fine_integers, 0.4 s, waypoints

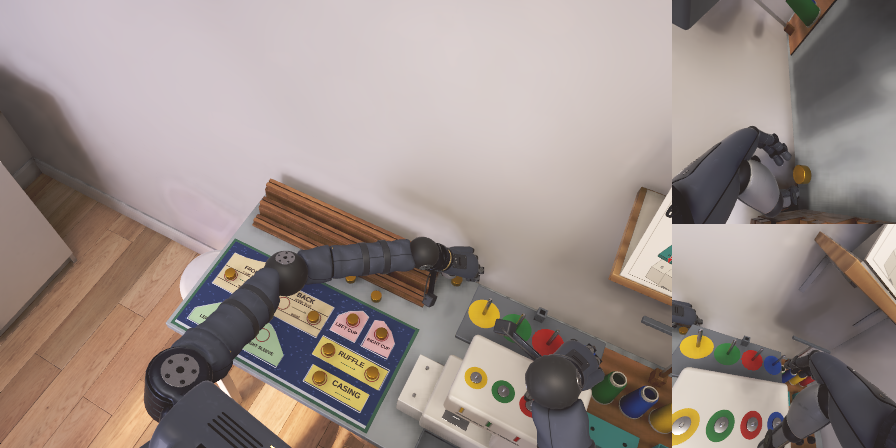R 599 -147 1108, 0 0 -100, 100 0 0, 96, tips 15 -12 123, 21 106 124, 4 106 125, -13 107 122, -28 104 102. L 761 185 803, 26 23 -94, -75 67 -4, 36, tips 15 -22 124, 24 -72 125, 7 -72 125, -10 -41 66, -21 -38 59. Camera 115 -188 2085, 32 45 -83, 80 -60 -2
59932,-14660,110772,-22211,-22216,1,9600,1495,-1202,12307,2110,10563,12425,395,10632,12533,-1254,10667,12163,-2815,10435,10224,76118,18457,80337,-11525,25530,1574,3558,1473,-2157,12415,2380,-7204,12531,655,-7228,12529,-984,-4053,6617,-2138,-3847,5920

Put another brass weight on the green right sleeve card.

59939,-14664,110765,-22211,-22215,5,9600,1492,-1200,12307,2112,10562,12425,393,10631,12533,-1256,10666,12164,-2816,10434,10224,76135,18566,79923,-11517,25528,1582,3525,1488,-2165,12416,2378,-7208,12528,651,-7188,12526,-993,-4043,6555,-2111,-3851,5923
